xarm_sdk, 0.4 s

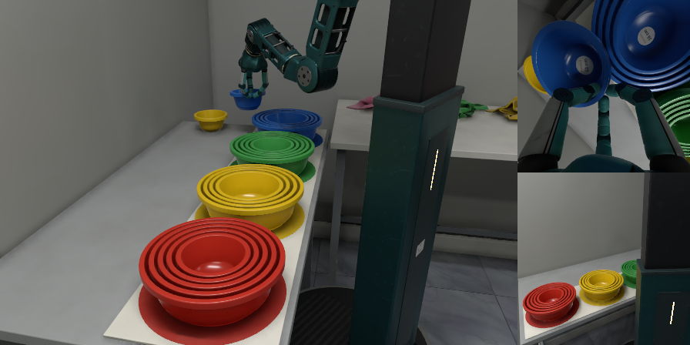R 508 -124 167, 16 -9 -98, -82 54 -18, 9, tips 0 -15 153, 10 6 150, -10 6 150. Base. Camera -461 904 495, 62 -67 -40, -74 -67 -1
arm.set_servo_cartesian([508.1, -124.1, 166.6, -169.4, 0.5, -123.4])
arm.set_gripper_position(51)
arm.move_thumb(0.0, -14.6, 152.7)
arm.move_index(10.1, 5.8, 150.4)
arm.move_middle(-10.4, 6.0, 150.1)
base.move(0.0, 0.0, 0.0)

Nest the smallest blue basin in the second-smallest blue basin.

arm.set_servo_cartesian([415.7, -153.9, 162.9, -169.9, -0.1, -130.5])
arm.set_gripper_position(3)
arm.move_thumb(0.0, 2.2, 143.8)
arm.move_index(5.1, -5.2, 145.4)
arm.move_middle(-8.4, -3.0, 147.1)
